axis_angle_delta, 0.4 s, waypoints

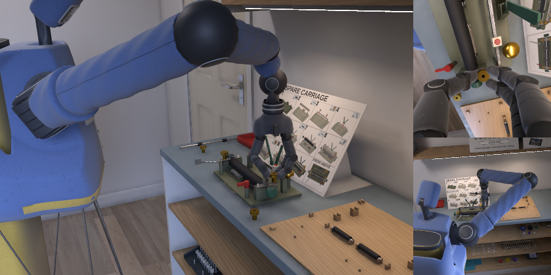R 683 -254 94, 0 0 -100, 100 -8 0, 16, tips 0 -20 176, 15 18 178, -15 18 177. Base. Camera 323 -1454 597, 13 94 -30, 99 -15 -5

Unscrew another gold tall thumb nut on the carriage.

position: 0.0 0.0 0.0; rotation: -0.01 -0.04 1.00 10.4; gripper: 0.0; thumb: 0.0 0.5 -0.2; index: 0.0 -0.3 -0.1; middle: 0.0 -0.2 -0.1
base: 0.0 0.1 0.0
